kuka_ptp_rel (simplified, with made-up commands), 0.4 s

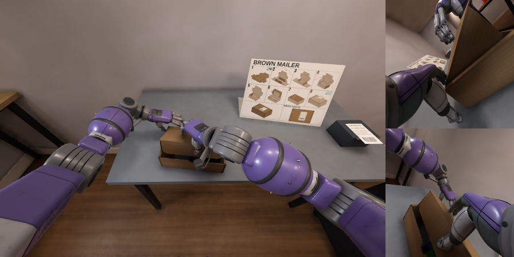R joints 52 33 -57 127 16 -68 39, 436 10 959, 24 16 -96, 80 53 29, 73, tips 18 1 124, 21 89 126, 4 89 126, -13 90 122. L joints 66 18 -30 44 94 -76 -100, 576 92 870, 16 -38 -91, 5 92 -38, 84, tips 15 3 125, 21 -96 125, 4 -96 125, -13 -97 122. Torso joints 483. Base. Head 0 49. Camera 137 0 1371, 66 0 -75, 0 -100 0

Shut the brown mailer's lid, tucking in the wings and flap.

R: PTP_REL {A1 0.12, A2 -0.16, A3 -0.01, A4 0.39, A5 0.23, A6 -0.73, A7 0.12}
R: GRIP(57.5)
R: SET_thumb({thumb_x -2.4, thumb_y 2.8, thumb_z -0.4})
L: PTP_REL {A1 -0.08, A2 0.07, A3 0.07, A4 0.18, A5 0.00, A6 0.09, A7 0.34}
L: GRIP(83.5)
